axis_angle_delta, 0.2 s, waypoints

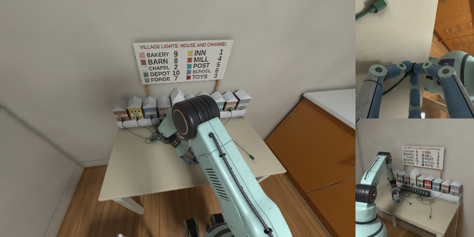R 343 49 849, -46 -66 -59, -86 19 46, 7, tips 0 -14 145, 6 3 142, -11 7 146. Base. Camera 54 198 1503, 69 -10 -71, -14 -99 0

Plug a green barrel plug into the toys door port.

position: 0.1 0.0 0.0; rotation: -0.72 0.68 -0.15 0.2; gripper: 0.0; thumb: 0.0 0.6 -0.2; index: -0.2 -0.1 -0.1; middle: 0.5 -0.8 -0.4
base: 0.0 0.0 0.0
